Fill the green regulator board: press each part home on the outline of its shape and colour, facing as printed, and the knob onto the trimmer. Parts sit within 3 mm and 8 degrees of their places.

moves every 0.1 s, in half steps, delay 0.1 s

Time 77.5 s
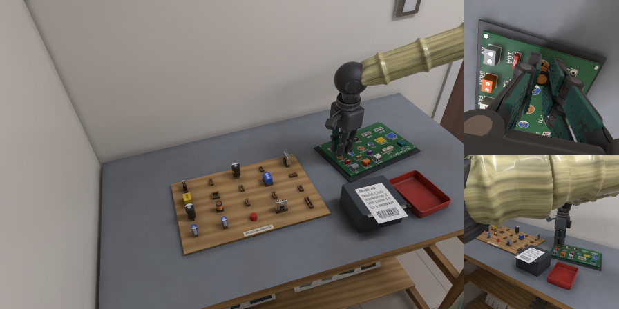C541 R569673453500600500457500590013e678571425

R496498497
hold
hold
hold
R500504500500498500500
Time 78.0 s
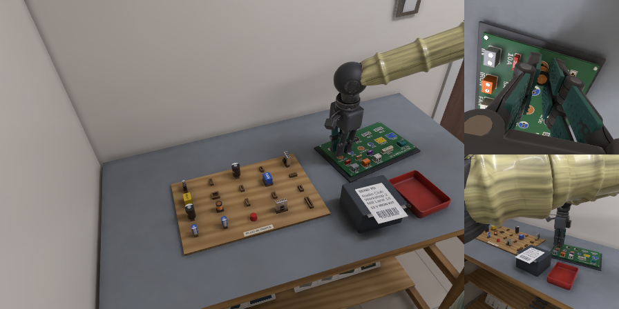C541 R569673452500600500457500590013e677570426

R498510498
R498514498500498500500
R498514500
R500518500
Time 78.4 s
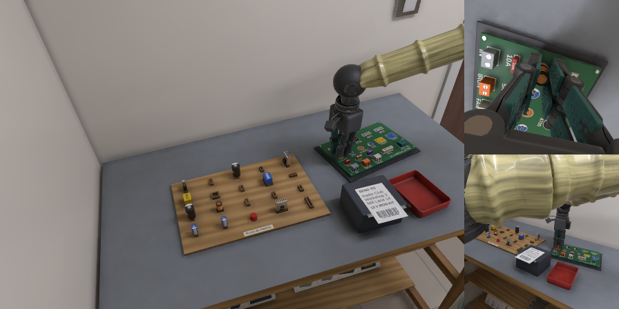C541 R569675452500600500456500590013e676571426

R500524500e497514504
R500524500
hold
hold
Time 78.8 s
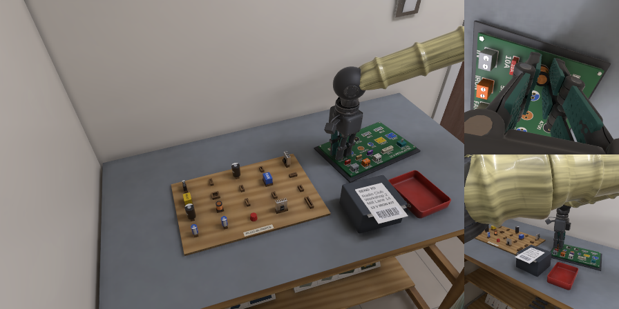C541 R569676452500600500456500590013e676572426

R500506500500500500505
R500500500500500500510
R498500500500500500508
R498494498
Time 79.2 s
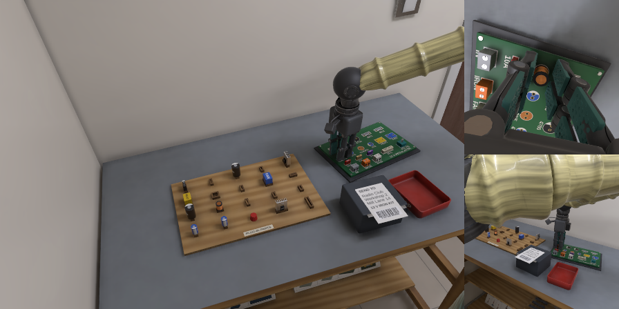C541 R569677453500600500456500590022e676572426

R498482498
R496472497
R478464488500502500500
R453462476e468480509
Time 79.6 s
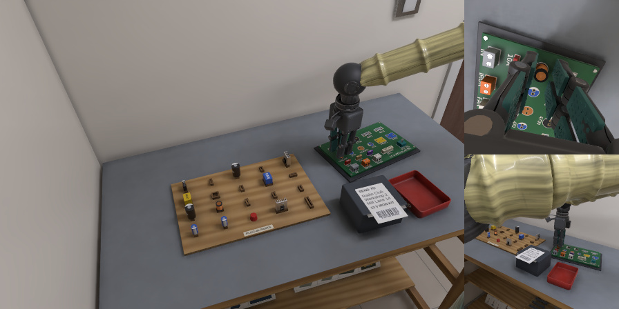C541 R567671452499600500456500590021e676570426

R421470461500504498500e436478520
R399484451500506498504e411476526
R386492444500506500500e392476527
R382498442500508502505e385482523
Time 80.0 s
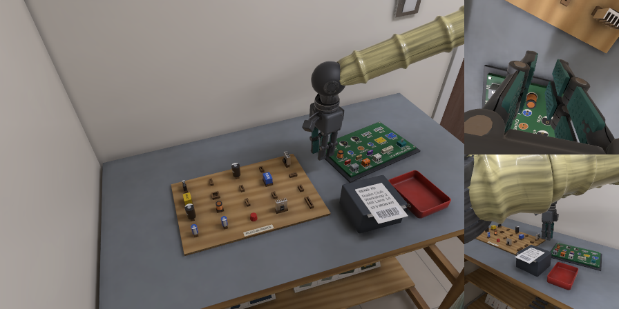C541 R547667441501600500459500591025e658564431

R384498442500508502500e386484517
R384500442500506500500e382488513
R382498442500506500500e381490509
R382500442500506502503e382492503
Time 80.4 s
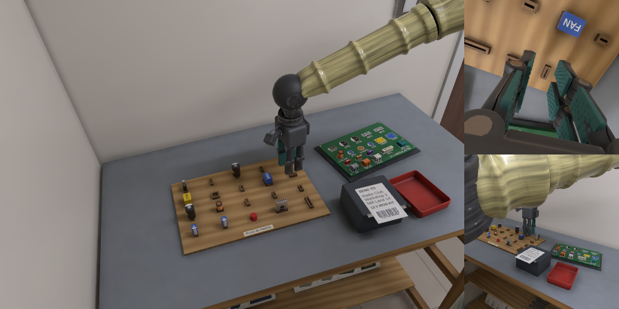C541 R522667429501600500465500594028e631561433

R384500442500506502500e383496497
R384500442500506502500e384498491
R386502442500506502500e389504488
R391502445502506502500e391506482
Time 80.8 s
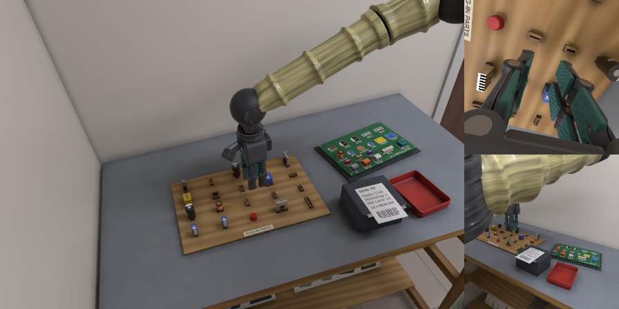C541 R496667416501600500469500595031e605561431

R408504454502506502500e408506481
R425508463500504502503e424510483
R447512475500504502500e443510487
R464516484e463514492
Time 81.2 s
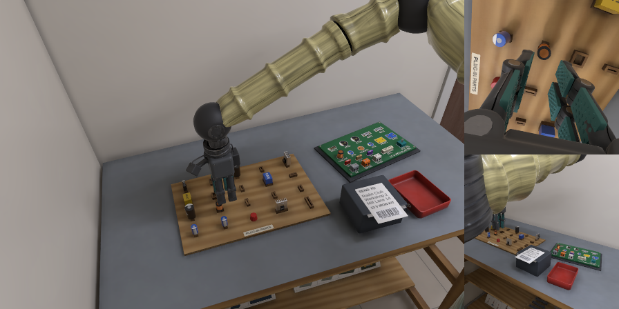C541 R480669407501600500472500596034e588563427

R481516491
R494512497
R500506500
hold
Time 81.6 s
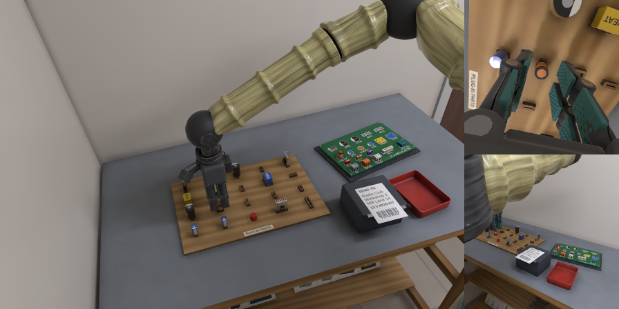C541 R477672406500600500473500596034e585565427

R500500500
hold
hold
hold
R502500500
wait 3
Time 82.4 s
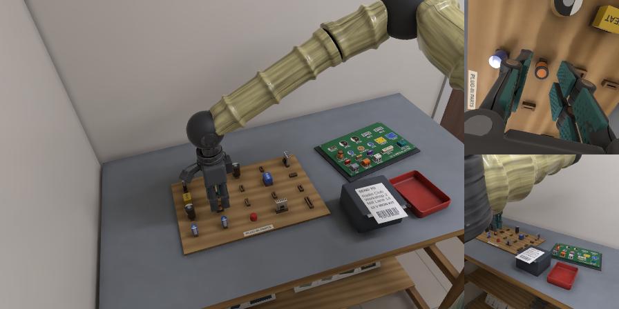C541 R478672406500600500473500596034e585565427

R502510500
R502520500
R500522500
R498514500500502500473
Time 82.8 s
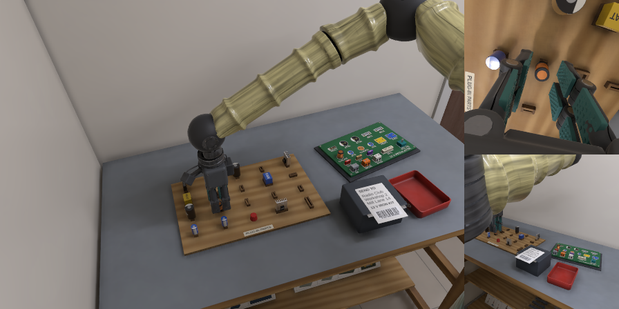C541 R478675406500600500473500596034e584566427

R500506498
R500502498500500500500
hold
R500498500
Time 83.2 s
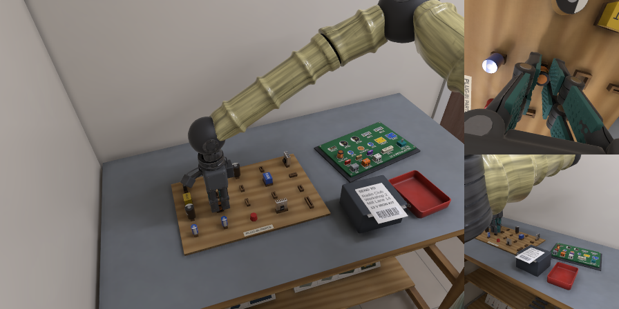C541 R478676406500600500473500596013e584566427

R500486500
R502472500e512490502
R517452507e530478505
R539440519500498500500e552464507
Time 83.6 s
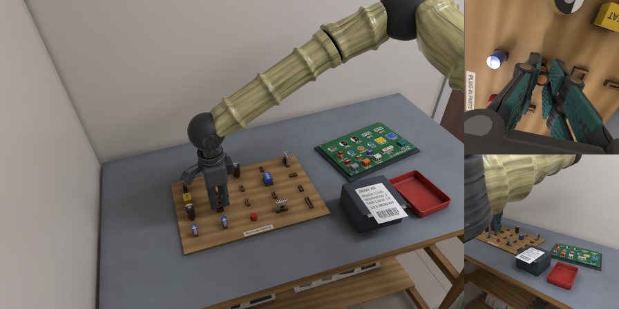C541 R479670407500600500473500596013e587564427

R571448536500496500500e579468513
R597468549500496498500e604480519
R610486555498496498500e616494521
R614494556498494498500e619502518
